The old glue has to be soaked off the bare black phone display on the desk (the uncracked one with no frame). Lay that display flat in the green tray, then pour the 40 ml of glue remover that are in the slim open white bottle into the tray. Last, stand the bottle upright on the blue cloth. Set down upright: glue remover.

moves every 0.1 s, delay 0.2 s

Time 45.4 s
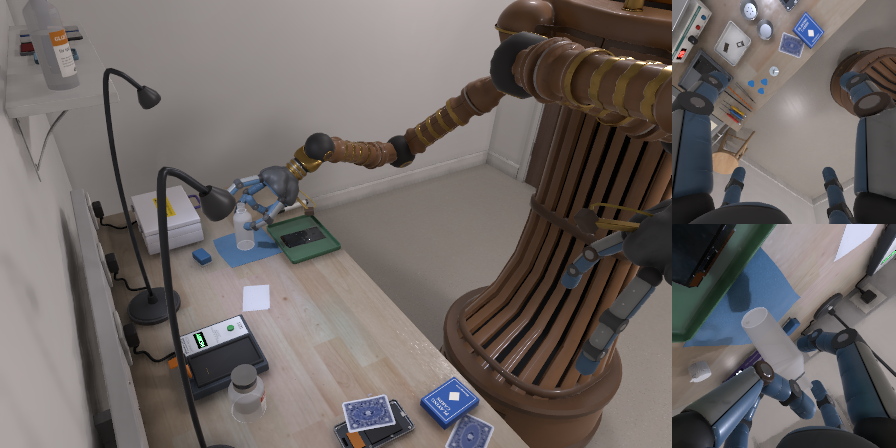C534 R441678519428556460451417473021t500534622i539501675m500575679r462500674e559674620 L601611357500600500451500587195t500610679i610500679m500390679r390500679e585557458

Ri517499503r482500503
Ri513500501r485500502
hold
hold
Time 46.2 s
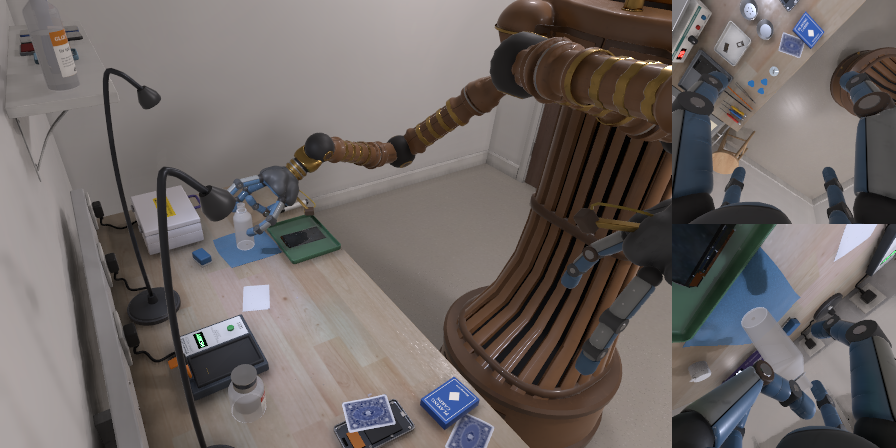C534 R441678519428556460451417473021t500534622i564500679m500575679r436500679e559674620 L601611357500600500451500587195t500610679i610500679m500390679r390500679e585557458

hold
R502498499
hold
hold
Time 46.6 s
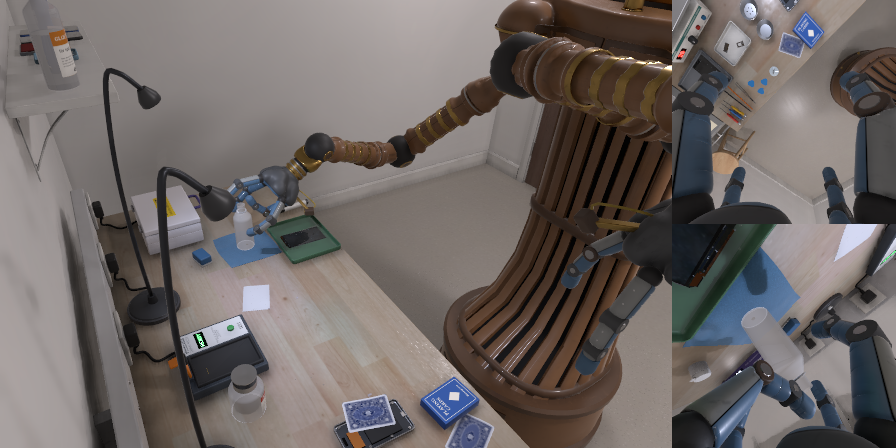C534 R441678519428556460451417473021t500534622i564500679m500575679r436500679e559674619 L601611357500600500451500587195t500610679i610500679m500390679r390500679e585557458

hold
hold
R505493502
R509486505
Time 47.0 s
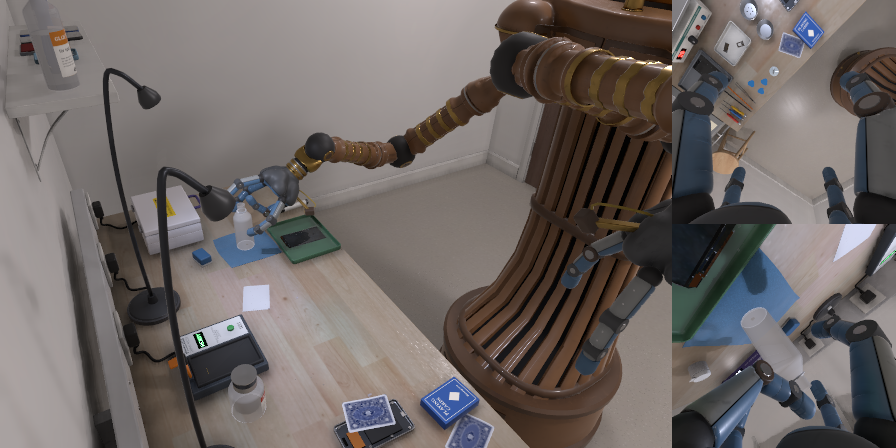C534 R442678519428556460451417473021t500534622i564500679m500575679r436500679e559675619 L601611357500600500451500587195t500610679i610500679m500390679r390500679e585557458

R515477508e499496508
R522470510e500494511
R527466514e501495512
R530464516e502495512
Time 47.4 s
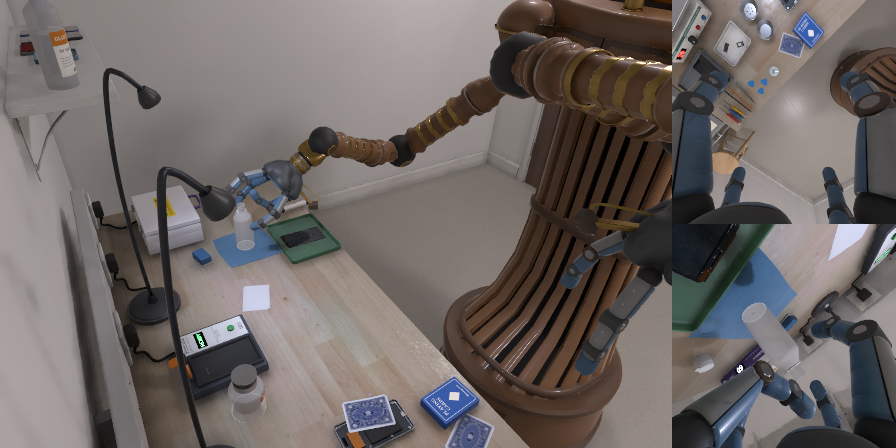C534 R446671522427556460451417473021t500534622i564500679m500575679r436500679e560674623 L601611357500600500451500587195t500610679i610500679m500390679r390500679e585557458

R529466515e501495512
R526471513e500494510
R519479510e498495507
R513486506e497495504
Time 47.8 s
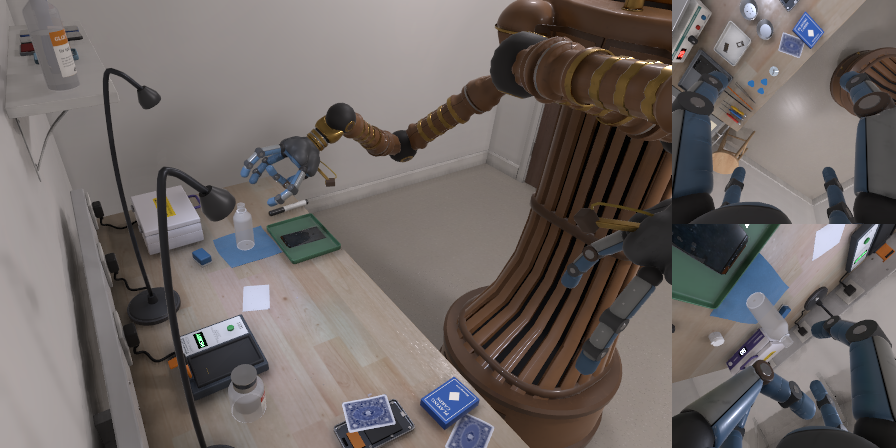C534 R458656529427556460451417473021t500534622i564500679m500575679r436500679e562672629 L602611357500600500451500587195t500610679i610500679m500390679r390500679e585557458

R506492502
hold
hold
R502499500
